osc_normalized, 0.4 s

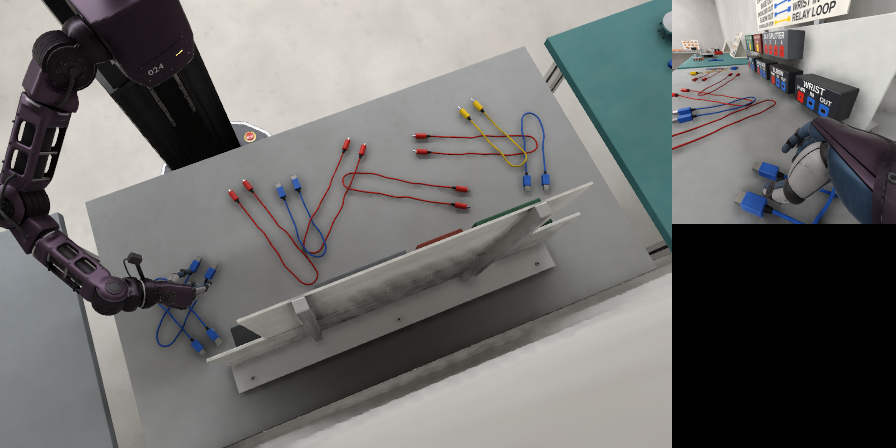R 461 -256 896, -23 58 -78, 93 37 0, 28, tips 13 11 104, 12 67 105, 5 36 62, -8 34 56, -18 33 50. Base. Camera 866 -162 2058, -24 19 -95, 67 74 -2

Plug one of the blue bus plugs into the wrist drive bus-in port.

[0.002, 0.042, -0.049, 0.004, 0.000, 0.015, 0.52, 0.000, 0.038, 0.000, 0.000, -0.032, 0.000, 0.000, 0.000, 0.000, 0.000, 0.000, 0.000, 0.000, 0.000, 0.000, 0.000, 0.000, 0.000]
